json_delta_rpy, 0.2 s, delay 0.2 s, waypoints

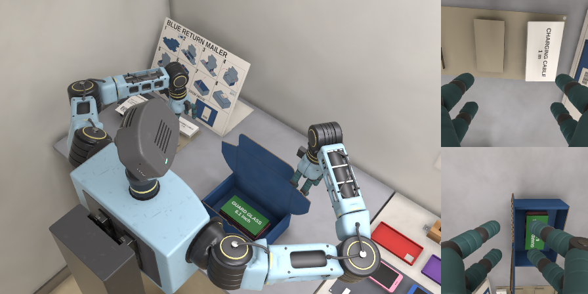R 463 -185 272, 1 10 -99, -100 2 0, 30, tips 19 -23 131, 19 23 131, -19 23 131, -19 -23 131. L 501 362 105, -1 -1 -100, 100 6 -1, 87, tips 19 52 131, 19 -52 131, -19 -52 131, -19 52 131. Base. Camera -309 -546 1410, 48 43 -77, 66 -75 0

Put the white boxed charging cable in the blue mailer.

{"right": {"position": {"x": 0.0, "y": -0.7, "z": -0.1}, "rotation": {"roll": 0.0, "pitch": 0.1, "yaw": -0.3}, "grip": 0.26, "thumb": {"thumb_x": 0.0, "thumb_y": 0.6, "thumb_z": -0.8}, "index": {"index_x": 0.0, "index_y": -0.1, "index_z": 0.1}, "middle": {"middle_x": 0.0, "middle_y": -0.2, "middle_z": -0.7}, "ring": {"ring_x": 0.0, "ring_y": 0.2, "ring_z": -0.7}}, "left": {"position": {"x": 43.2, "y": 63.9, "z": -3.9}, "rotation": {"roll": 0.7, "pitch": -0.6, "yaw": 0.6}, "thumb": {"thumb_x": 0.0, "thumb_y": 1.1, "thumb_z": -0.1}, "index": {"index_x": 0.0, "index_y": -0.9, "index_z": -0.1}, "middle": {"middle_x": 0.0, "middle_y": -0.9, "middle_z": -0.1}, "ring": {"ring_x": 0.0, "ring_y": 0.6, "ring_z": -0.1}}, "base": {"forward": -0.2, "left": 0.0, "turn_left": 0.0}}
